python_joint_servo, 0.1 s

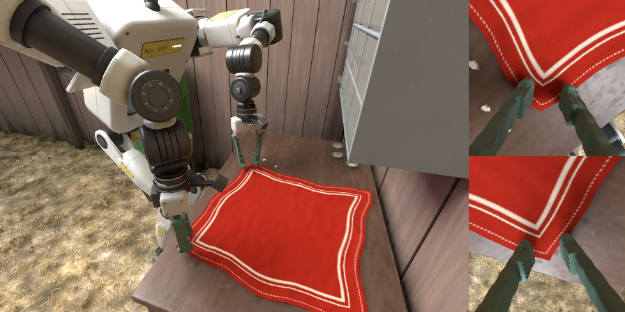R joints -26 135 29 107 -49 11 106, 531 -432 30, 0 0 -100, 62 -79 0, 31. L joints 127 -5 -105 86 -69 0 -43, 530 -75 31, 9 -10 -99, -71 -71 0, 31. Torso joints 382. Camera 812 -693 463, -41 75 -51, 89 46 -3
right.servo_j([-0.452, 2.353, 0.511, 1.870, -0.859, 0.198, 1.851])
right.gripper.move(0.031)
left.servo_j([2.218, -0.096, -1.839, 1.507, -1.204, 0.009, -0.744])
left.gripper.move(0.031)
torso.move(0.382)

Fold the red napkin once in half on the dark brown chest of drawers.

right.servo_j([-0.481, 2.355, 0.510, 1.863, -0.841, 0.177, 1.851])
left.servo_j([2.198, -0.097, -1.852, 1.502, -1.191, -0.012, -0.750])
